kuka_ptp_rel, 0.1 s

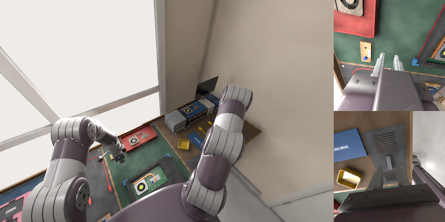R joints 51 39 21 122 -10 -1 -140, 239 -411 866, 0 0 -100, -99 -14 0, 36. L joints -16 46 17 95 2 21 -67, 450 71 872, 0 -1 -100, -99 -14 0, 27. Torso joints 762. Base. Camera 16 -37 1641, 64 -30 -71, -43 -91 0

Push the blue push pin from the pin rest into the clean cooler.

L: PTP_REL {A1 2.21, A2 2.39, A3 -1.49, A4 -3.72, A5 0.00, A6 2.82, A7 -2.20}
L: GRIP(27.5)
